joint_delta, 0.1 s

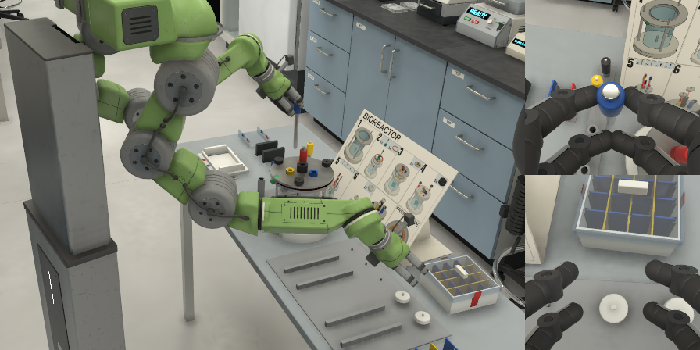R joints 37 -28 64 56 43 -66 70, 531 -427 105, 66 -6 -75, -10 -100 0, 50, tips 19 -33 147, 18 33 147, -18 33 146, -18 -33 147. L joints -14 -28 79 72 23 -100 131, 583 106 303, 65 -2 -76, -4 -100 0, 14, tips 18 13 146, 18 -17 146, -18 -5 142, -18 5 142. Torso joints 785. Base. Camera -481 -1223 1033, 51 71 -49, 82 -57 3

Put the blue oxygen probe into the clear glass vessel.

R500500500500501500500499i500501500m500500500r500500500 L443532536464491444566486t500474486i499538479m500524485r500476485 B500500500
